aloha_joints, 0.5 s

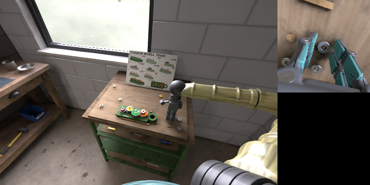R joints 132 94 37 130 80 83 -7, 478 -483 38, 0 0 -100, 70 -71 1, 38. Torso joints 676. Base. Head -29 40. Camera 124 -43 675, 67 -38 -64, -49 -87 0
[2.306, 1.643, 0.642, 2.264, 1.402, 1.454, -0.126, 0.34, 0.676, 0.000, 0.000, 0.000, -0.513, 0.695]

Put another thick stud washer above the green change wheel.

[2.306, 1.643, 0.642, 2.264, 1.402, 1.453, -0.126, 0.15, 0.676, 0.000, 0.000, 0.000, -0.512, 0.694]
